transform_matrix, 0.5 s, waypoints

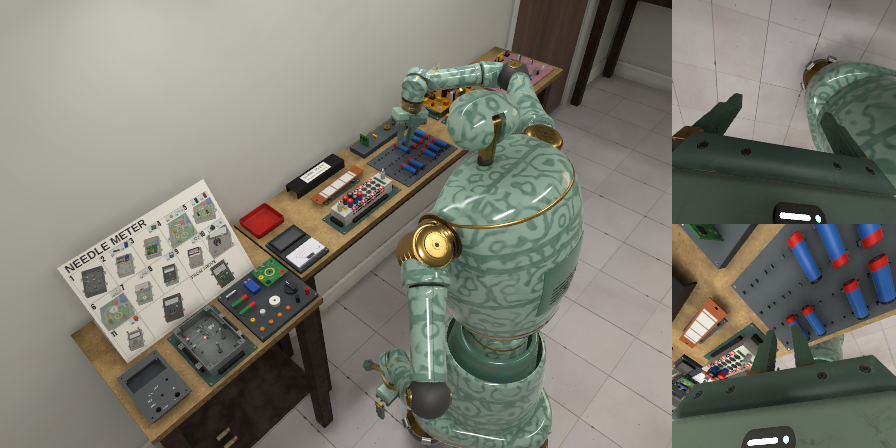R 550 -219 897, 2 24 -97, -40 -89 -23, 22. L 108 341 497, 0 0 -100, 1 -100 0, 110. Base. Camera -347 895 1983, 53 -46 -71, -71 -70 -7
right matrix: 0.917 -0.399 0.015 0.550 -0.390 -0.888 0.242 -0.219 -0.083 -0.228 -0.970 0.897; gripper: 0.022
left matrix: 1.000 0.008 -0.004 0.108 0.008 -1.000 0.001 0.341 -0.004 -0.001 -1.000 0.497; gripper: 0.110
base: 0.000 0.000 0.000

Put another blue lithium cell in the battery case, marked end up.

right matrix: 0.912 -0.067 0.405 0.564 -0.083 -0.996 0.022 -0.295 0.402 -0.053 -0.914 0.870
left matrix: 1.000 0.000 -0.001 0.109 0.000 -1.000 0.000 0.341 -0.001 0.000 -1.000 0.497
base: 0.001 0.000 0.000
